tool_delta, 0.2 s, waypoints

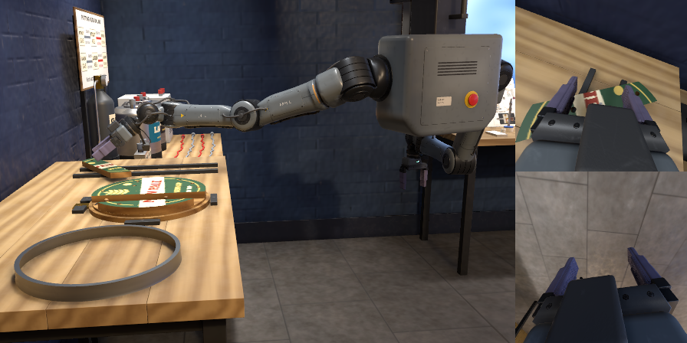R 657 578 2125, 0 100 0, 93 0 36, 94. L -523 318 1625, -77 59 -24, -29 0 96, 84. Base. Camera 1208, 0 23 97, 100 2 0

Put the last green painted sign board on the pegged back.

L500500499500500500500 B500500500
